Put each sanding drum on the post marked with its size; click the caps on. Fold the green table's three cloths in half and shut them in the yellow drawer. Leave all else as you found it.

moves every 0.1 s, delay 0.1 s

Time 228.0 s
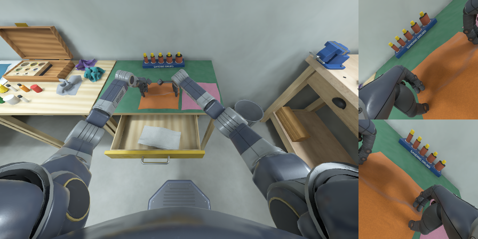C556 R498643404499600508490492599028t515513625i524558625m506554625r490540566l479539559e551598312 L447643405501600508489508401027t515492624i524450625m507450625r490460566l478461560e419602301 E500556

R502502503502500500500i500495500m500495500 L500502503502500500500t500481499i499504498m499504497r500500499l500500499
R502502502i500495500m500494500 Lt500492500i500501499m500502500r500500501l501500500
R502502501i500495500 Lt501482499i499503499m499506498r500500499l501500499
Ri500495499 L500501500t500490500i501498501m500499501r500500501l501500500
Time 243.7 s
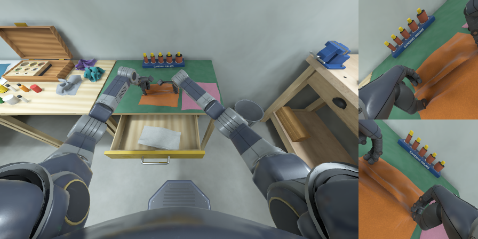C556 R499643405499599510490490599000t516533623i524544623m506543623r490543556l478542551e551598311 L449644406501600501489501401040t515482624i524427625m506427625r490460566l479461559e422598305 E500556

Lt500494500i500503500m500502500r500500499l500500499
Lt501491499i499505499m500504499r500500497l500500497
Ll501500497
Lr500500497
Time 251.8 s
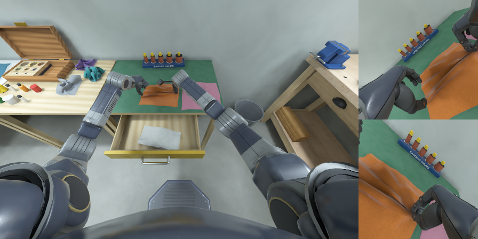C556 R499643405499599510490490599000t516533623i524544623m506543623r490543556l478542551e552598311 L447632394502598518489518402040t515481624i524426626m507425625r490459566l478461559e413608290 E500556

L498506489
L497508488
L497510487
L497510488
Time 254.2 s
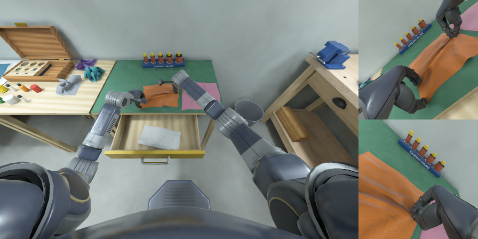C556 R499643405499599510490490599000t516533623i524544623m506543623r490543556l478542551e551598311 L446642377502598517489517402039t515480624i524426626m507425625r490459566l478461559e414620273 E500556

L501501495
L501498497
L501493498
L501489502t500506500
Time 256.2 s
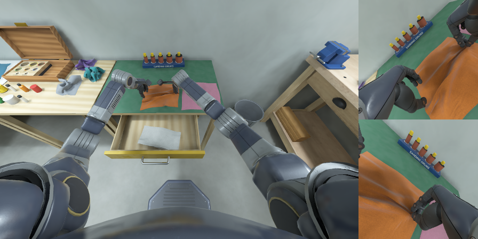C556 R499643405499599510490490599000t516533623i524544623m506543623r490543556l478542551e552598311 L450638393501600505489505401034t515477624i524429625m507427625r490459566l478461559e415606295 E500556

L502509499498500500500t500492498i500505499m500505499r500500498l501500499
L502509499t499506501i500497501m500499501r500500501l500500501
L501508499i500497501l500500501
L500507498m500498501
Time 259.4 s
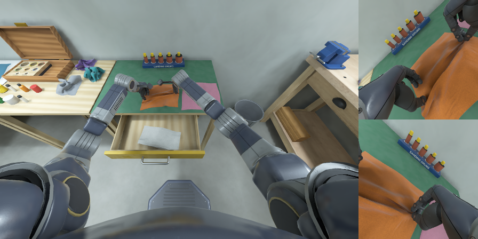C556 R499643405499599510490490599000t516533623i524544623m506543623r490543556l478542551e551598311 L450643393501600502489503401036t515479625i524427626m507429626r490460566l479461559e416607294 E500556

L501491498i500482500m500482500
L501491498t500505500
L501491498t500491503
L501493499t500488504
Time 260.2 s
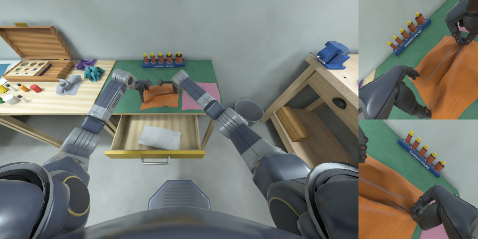C556 R499643405499599510490490599000t516533623i524544623m506543623r490543556l478542551e552598311 L450638392500600501489501401086t515504625i524403625m507403625r490460566l479461559e415605295 E500556

hold
hold
L500500498
hold
L501500498
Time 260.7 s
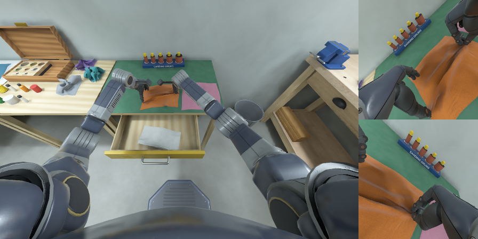C556 R499643405499599510490490599000t516533623i524544623m506543623r490543556l478542551e552598311 L450638392500600501489501401086t515504625i524403625m507403625r490460566l479461559e415605295 E500556

L501501498
L501502498
L501503498
L501503498
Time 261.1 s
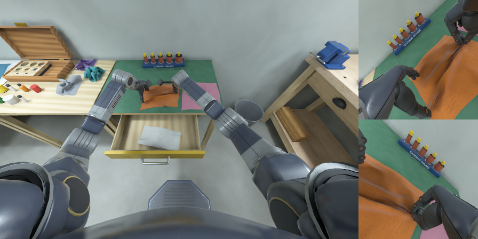C556 R499643405499599510490490599000t516533623i524544623m506543623r490543556l478542551e552598311 L450639391500600501489501401086t515504625i524403625m507403625r490460566l479461559e415605295 E500556

L500504498
L500505499
L500505499
L501505499
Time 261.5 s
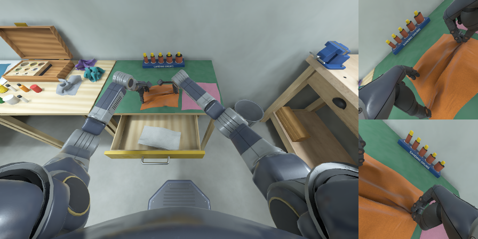C556 R499643405499599510490490599000t516533623i524544623m506543623r490543556l478542551e552598311 L450641391500600501489501401086t515504625i524403625m507403625r490460566l479461559e415606294 E500556

L501504499
L501503499
L501503499
L501503499
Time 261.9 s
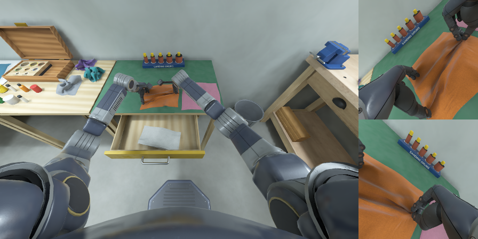C556 R499643405499599510490490599000t516533623i524544623m506543623r490543556l478542551e552598311 L450643391500600501489501401086t515504625i524403625m507403625r490460566l479461559e416607294 E500556

L501502499
L501501499
Lm500499500
L501501499499500500500
hold
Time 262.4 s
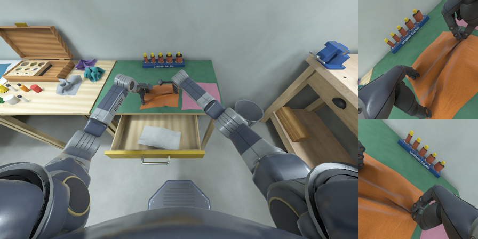C556 R499643405499599510490490599000t516533623i524544623m506543623r490543556l478542551e551598311 L450644391500600501489501401086t515504624i524403625m506403625r490460566l479461559e416608294 E500556

hold
L500501500t500494500i500505500m500506500
L500501501t500488500i500512500m500512500
L501501502m500512500
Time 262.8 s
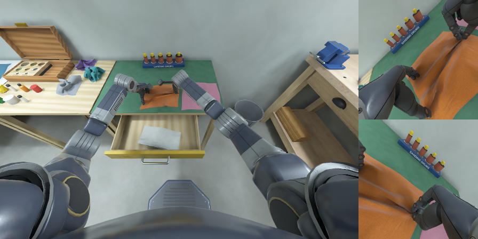C556 R499643405499599510490490599000t516533623i524544623m506543623r490543556l478542551e551598311 L450644392500600501489501401082t515502625i524406626m507405625r490460566l479461559e416607294 E500556

L501501502t500489500i500511500m500512500
L500501501t500490500i500505500m500510500
L500501501t500496500i500505500m500505500
L500502501t500496500i500504500m500505500
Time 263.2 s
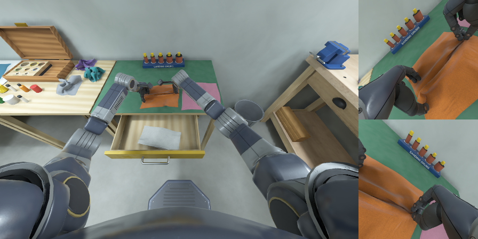C556 R499643405499599510490490599000t516533623i524544623m506543623r490543556l478542551e551598311 L450644393500600501489501401059t515491625i524417626m507417625r490460566l479461559e416606295 E500556

L500502502t500496500
L500502502
L500502502
L500502502t500494500i499503500m500502500r500500499
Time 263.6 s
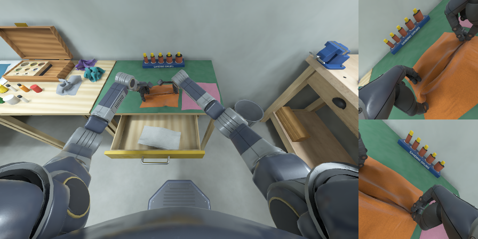C556 R499643405499599510490490599000t516533623i524544623m506543623r490543556l478542551e551598311 L450644394500600500489500401054t515490624i524421625m507420625r490460566l479461559e417606296 E500556

L500502503t501484498i499508499m499507499r500500497l500500498
L500502503t502475496i499511498m499510498
L499502502t501481497r500500497l501500497
L499501501t500492499i500507499m500505499r500500497
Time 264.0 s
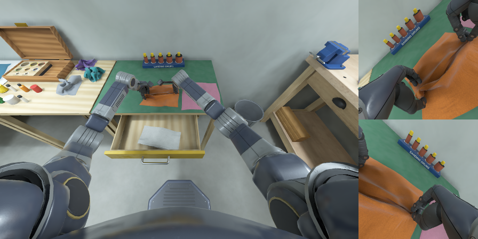C556 R499643405499599510490490599000t516533623i524544623m506543623r490543556l478542551e551598311 L450644396500600500489500401029t516473622i523429624m506429624r490460564l479461558e418605297 E500556

Lt499502501i500505500m500503501l501499497
Lt500505502i500503501r500500497
Lr500500497l500500498
Lt500503501r499499498l500499499
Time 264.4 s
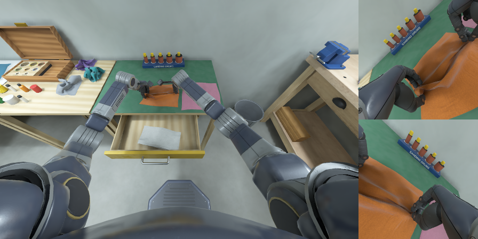C556 R499643405499599510490490599000t516533623i524544623m506543623r490543556l478542551e551598311 L450644396500600501489501401025t516472623i524432625m506433624r491460560l479460555e418605297 E500556

Li500503500r499499500
Lr500499502l500500501
Lt499502501m501500501l500501502
Lr500500502l500500502
L501502496t499508502i500496502m500494502r500500502l500500502
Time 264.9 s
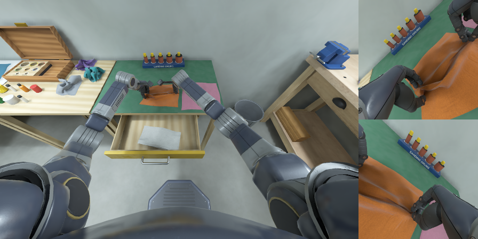C556 R499643405499599510490490599000t516533623i524544623m506543623r490543556l478542551e551598311 L450644396500600501489501401026t516474624i524432625m506433625r490459561l479460555e418605297 E500556

R500498498 L501502495501500500500t499523502i500483502m500478502r500501503l500501502
L501503495t500532500i500468500m500469501r500501503l501501503
R501498498 L500504495t501534498i499470498m500469498r500501503
R501497498 L500505495t501534495i499483498m500482498l500500502
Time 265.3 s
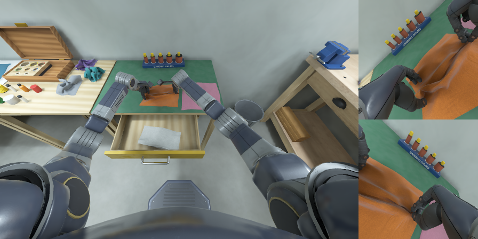C556 R499643404499599510490490599000t516533623i524544623m506543623r490543556l478542551e552598311 L450643396501600502489503401054t514484626i524416628m506413627r490460564l479461558e417606297 E500556

R501496497 L500504494t501528493i500492498l500500501
R500496497 Lt501520493
R500496497 L500502496t501509496
R500496497 L501501496t500495502
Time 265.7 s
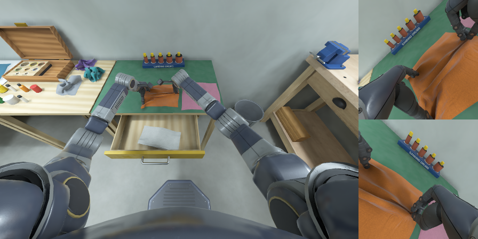C556 R499642404499599510490490599000t516533623i524544623m506543623r490543556l478542551e552598311 L450644394500600502489502401096t516519620i524398626m507395625r490460566l479461559e417606296 E500556

R501496497 L501501496t499489505i500499500m499502501
R501496496 L501501496t499485506i500501501m500505501r500499499l500500499
R501496496 L501501496t500485504i500503501m500508501r500500497l501500497
R501498496 L501501496499500501500t500485504i500505501m500509501
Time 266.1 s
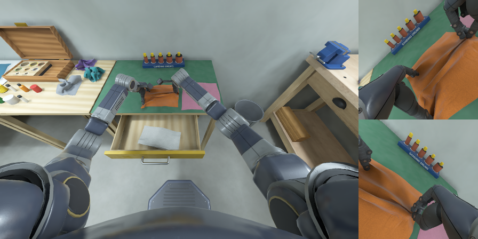C556 R499640403499599510490490599000t516533623i524544623m506543623r490543556l478542551e553599311 L450644393500600502489502401096t515514622i524398626m506393625r490460565l479461559e417607295 E500556

R500499497 L500501496m500508500r500500497
R500500497 L500502497499500500500t500493502i500502500m500505500r500500497l500500498e498498501
R500500497 L500502497t500497501l500500498e498498500
R501500497 L501502497r500500497l500500498
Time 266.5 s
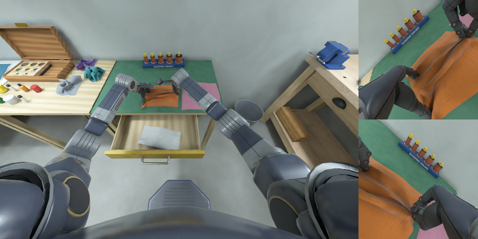C556 R498640402499599510490490599000t516533623i524544623m506543623r490543556l478542551e553599311 L450644392500600501489501401090t514506625i524402626m506400625r491460562l479461556e416607295 E500556

R501499496 L501502497t500499500i500500499m500501500r499499499l500499499
R501499496 L501502496t501500500l500499500
R500499497 L501502496t501501500i500499500r500499502l500500501
R500499497 L501502496t501501500l500500502
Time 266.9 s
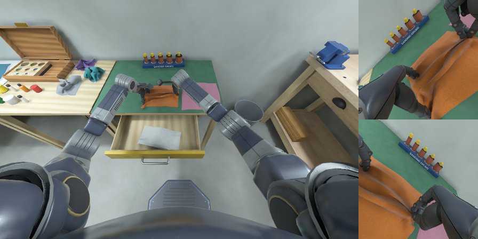C556 R499640400499599510490490599000t516533623i524544623m506543623r490543556l478542551e554600310 L450644391500600501489501401088t514504625i524402626m506400625r490460560l479460554e416607294 E500556

R500499497 L501502495r500500502
R501499497 L501502495r500500502l500500502
R501499497 L501502495
R501499497 Lt501504499r500500502
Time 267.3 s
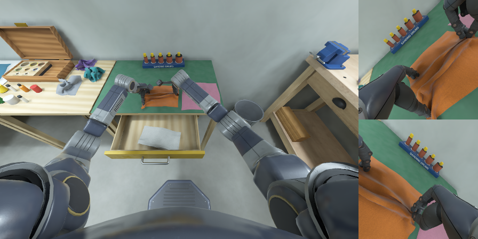C556 R499640400499599510490490599000t516533623i524544623m506543623r490543556l478542551e555601309 L450644390500600501489501401087t514502626i524401626m506400625r490459562l478460556e416608293 E500556

L501502496l501500501
hold
R500500498
hold
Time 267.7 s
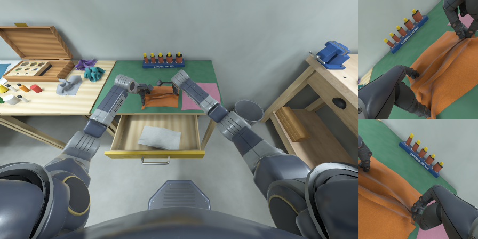C556 R499640399499599510490490599000t516533623i524544623m506543623r490543556l478542551e555601309 L450644390500600501489501401087t513502625i524401626m506401625r490459564l479460558e415608293 E500556

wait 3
R501499499
hold
R502499499
hold
hold
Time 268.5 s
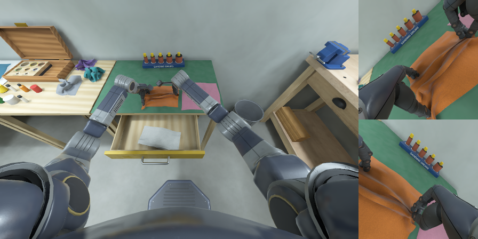C556 R499640399499599510490490599000t516533623i524544623m506543623r490543556l478542551e555601309 L450644390500600501489501401087t513503625i524401626m506401625r490459564l479460558e415608293 E500556

hold
Rt502521492i495492496m498493495 L501500498t502501500i500502500m500502500r500500501
Rt501511496i498503500m500505499r500499502l501499503 L501496498t502492501i500506500m500506500r500500499
Rt500495501i501519503m500519502r500498507l501497505 L501492498t502481502i500511501m500512500r500500497l500500498
Rt499487502i502526502m500526503r500498506l500499506 L500487499502499500500t502472501i499514501m500514500
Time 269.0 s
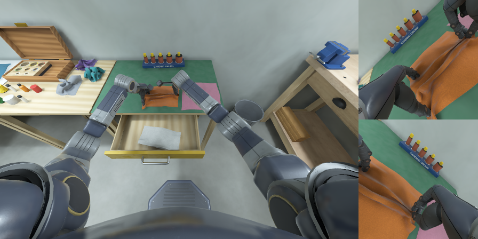C556 R499640399499599510490490599000t516535622i523548624m507546623r490543557l478541552e555601309 L451643389500600500489500401079t515499626i523406626m506405625r490459564l479460558e415608293 E500556

Rt499483502i501523500m499523502l500499503 L500485499t501476498i499512500m500512499r500500497l500500498
R500498499t500490501i499513499m500514500r500500502l500500502 L500485498501500500500t501484497i499509499m500509499r500500497l500499498
R500495499t500496500m500506500r500500502l500500502 L500486495501500499500t499524497i501492498m500502500r500500505l500501504
R501492499m500502500r500500502 L500489492501500500500t499520499i501498499m500504501
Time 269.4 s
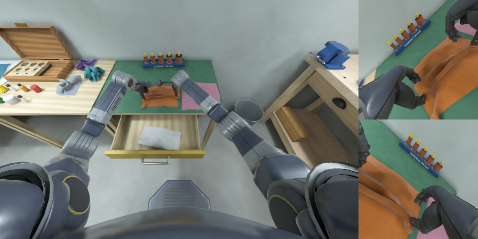C556 R499640399499599510490490599037t515521624i524572625m506573625r490541563l478540557e555601309 L450637389500600503489503401037t516472625i522420626m506419624r490459560l479460555e415607293 E500556

R501490499r500500502 L500493491501500500500t499508499i501504499m500504501
R501493499l501500501 Lt500492499i500511500
Lt500489500i500506500m500505500
Rr500499501 L501499499t500495500i500505500
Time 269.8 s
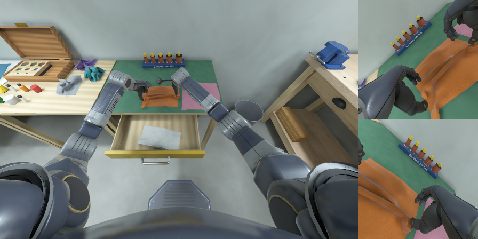C556 R499637399499599510490490599039t515520624i523573625m506573625r490541565l478540559e555600310 L450635387501600504490504401047t515485624i523423625m506423625r490459566l479461560e413608291 E500556

Rl500499501 Lt500499500i500501500m500501500
Lt500490498i500507499m500505498r500500498l500500498
R501498497 L501499498t500496500i500505500m500505500r500501500l501500500
R501496496499500500500 L501499496t500497500
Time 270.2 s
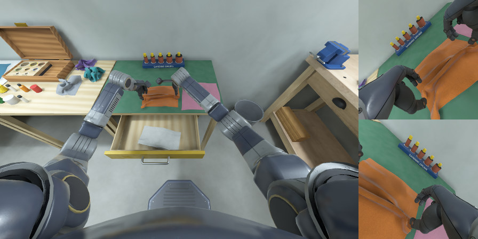C556 R499637399499599510490490599039t515520624i523573625m506573625r490540566l478539560e555600310 L450635386501600503490503401034t515477624i523428625m506428624r490459565l479461559e413608291 E500556

R501493494 L500499492t500503501i500499501m500499501l500500501
R500490492498500500500 L500498490t501491498i500504499m500503499r500499499l500499499
R501492489 L500498488501500500500t500498500i500503500m500501500r500499500l500499500
R501494487499500500500 L500498487t500493499i500505499m500504499r500500499l500500499
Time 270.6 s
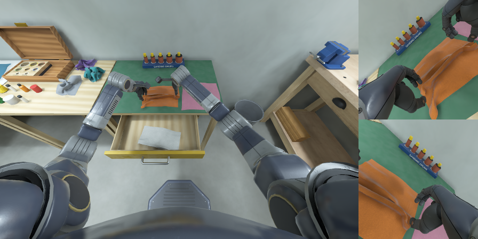C556 R499634396499600508490492599039t515520624i523573625m506574625r490540566l478539560e556600310 L450634383501600504490504401027t516473623i523431625m506431625r490460566l479461559e413609289 E500556

R500498485499500500500 L500498487t501487497i499507499m500508498r500500497l500500497
R499501484499500500500 L500498487t500499500i500501500m500501500r499500500l500501500
R500502483499500500500 L500499487501501500500t499506502i500497501m500497502l500500501
R500502483499500500500 L500500487m500495502r500500502
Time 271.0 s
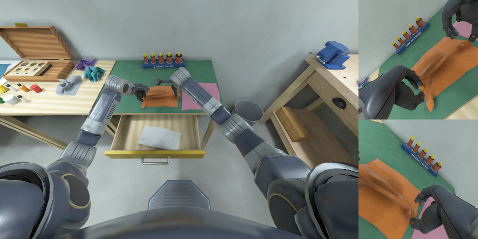C556 R498633390499600507490493599039t515520624i523573625m506574625r490540566l478539560e558603308 L449634378501600505489505401016t516467622i523435625m506435624r490460564l479461558e412612285 E500556

R500503483 L500502487
R500502483 L500504487t500502500
R500502484499500500500 L500504489
R500503484 L500506490
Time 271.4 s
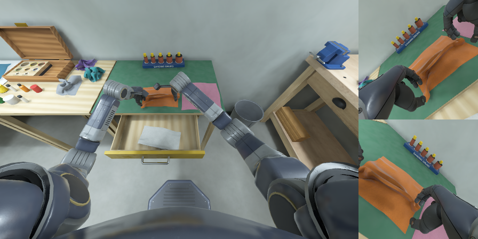C556 R498634383499600506490494599039t515520624i523573625m506574625r490540566l478539560e559607305 L449635373501600506489506401028t515474625i523432626m506432626r490460566l478461559e412615280 E500556

R500505486 L501507491
R500507489 L501508493501500500500
R501510493 L501509496e500503494
R501513496 L501511498
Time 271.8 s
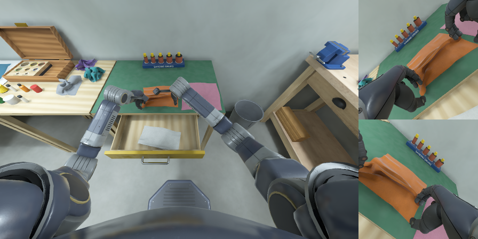C556 R498637378499600505490494599039t515520624i523573625m506574625r490540566l478539560e560610302 L449639370501600507489507401028t515475624i523432626m506432626r490460566l478461559e413618276 E500556

R500514498 L500510499
R500512499e501501499 L501509499
R501509498 L500507500
R501506499500500500500 L500505500
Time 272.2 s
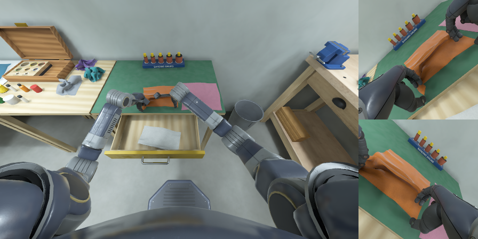C556 R498643377499600505490495599039t515520624i523573625m506574625r490540566l478539560e561612300 L449643370501600506489506401028t515475624i523432626m506432626r490460566l478461559e414620274 E500556

R501504499
hold
Li501500500
hold
hold
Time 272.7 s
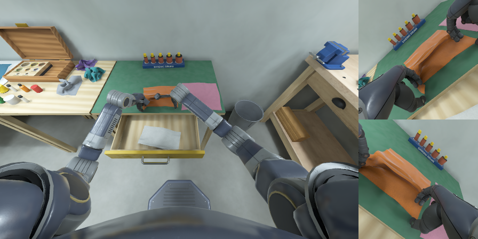C556 R498644378499600505490495599039t515520624i523573625m506574625r490540566l478539560e561613301 L449644371501600507489507401028t515474624i524432626m506432626r490460566l478461559e414620274 E500556

hold
L501503499499500500500i500501500m500501500
R501502500498500499500t500504500i500496500m500496500 L501503500497500501500t500496500i500506500m500506500
R500502499497500499500 L501502500495500501500
R500502498t500504500i500496500m500496500 Lt500495500i499506500m500506500
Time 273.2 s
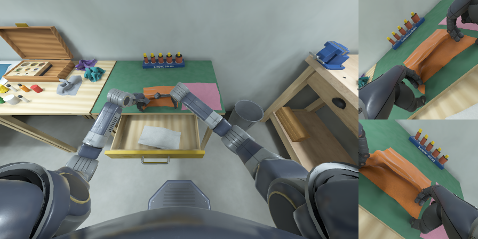C556 R498644378500600503490497599036t515520624i523571625m506572625r490540566l478539560e561612301 L449644371500600504489504401024t515473624i524433626m506435626r490460566l478461559e413619276 E500556

R501501497t500504500i500496500m500496500 L502502498498500500500t500496500i499502499m500506499
R502501496t501504500i500496500m500495500 L502502499t500496500m500506499
R501501496501500500500t500504500i500496500 L501503500t500496500m500505500
R501501496t500504500i500496500m500495500 L501502500500500500500t500496500m500504500
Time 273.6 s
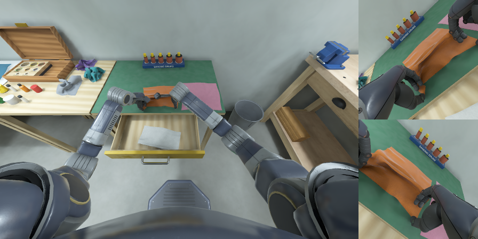C556 R498644376500600502490498599028t515524624i523566625m506566625r490540566l478539560e561612301 L449644371500600502489502401014t515468624i524435625m506442625r490460566l478461559e413618277 E500556

R501501495501500500500t500504500i500496500m500495500 L500502500t500496500i500499500m500504500
R501501495t500504500i500496500m500495500 L500502501t500496500m500505500
R501501496501500500500t500504500i500496500m500495500 L500501501500500500500t500496500m500505500
R501501496t500503500i500496500m500495500 L500501501t500496500i500497501m500505500
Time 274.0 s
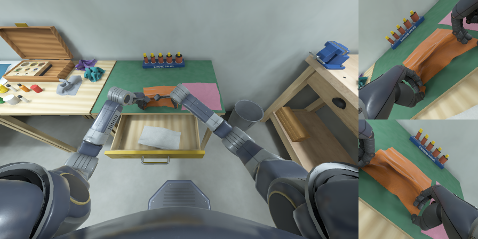C556 R498644375500600504490496599017t515530624i523561625m506561625r490540566l478539560e561613300 L449644372500600502489502401006t515463624i523437624m506447625r490460566l478461559e413618277 E500556

R501501496501500500500t500503500i500496500m500495500 L500501501t500496500m500505500
R501501496t500503500i500495500m500495500 L500501501501500500500t500496500m500505500
R501501495501500500500t500503501i500495500m500495500 L500502501t500495500
R501501495t500503501i500495500m500494500 Lt500494499
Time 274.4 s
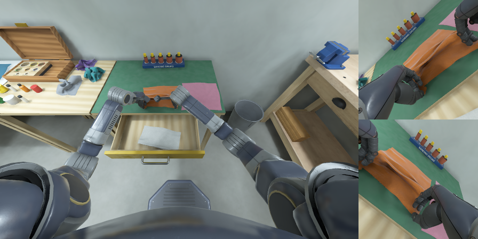C556 R498644374500600505490495599008t515534624i524556625m506556626r490540566l478539560e562614298 L449644373501600504489504401001t515460625i523435625m506452626r490460566l478461559e413618277 E500556

R501502495501500500500t500504500i500495500m500493499 Lt499494499
Rt500505500i500495500m500493499 L500502499m500502499
Rt500506500i500494499m500498499 Lt500488495i500505498m499506496r500500499l500500499
Rt500506500 Lt501478490i499511497m498511493r500500497l501500497
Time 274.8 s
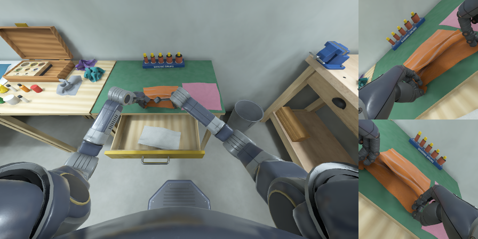C556 R498644373499600507490493599000t515538625i524551626m507553627r490540566l478539560e562615297 L449644373501600504489504401000t516457625i523434625m506452626r490460566l478461559e413618278 E500556

Rt499507500 Lt502472486i498513496m498514491
Rt499507499 Lt501478488r500500497
Rm500497498 Lt500482490m499507496r500500497l501500498
Rt501513495i497493497m499491496r500500499l501500499 Ll500500498
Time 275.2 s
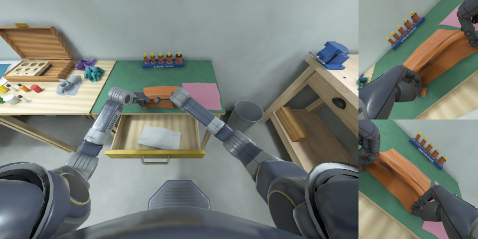C556 R498644373500600507490493599000t515542626i525549625m507554627r490540566l478539560e563615297 L449644373501600504489504401000t517447621i523439624m505460621r490460562l479461556e414618278 E500556

Rt502523489i495488495m498486493r500500497l501500497 Lt501484491i499510497r500500497l500500498
Rt503530485i494485493m498483491 Lr500500497l500500498
Rr500500497l501500497 Ll500499498
Rt505527486r500500497l501500497 Lr500499498l500499498
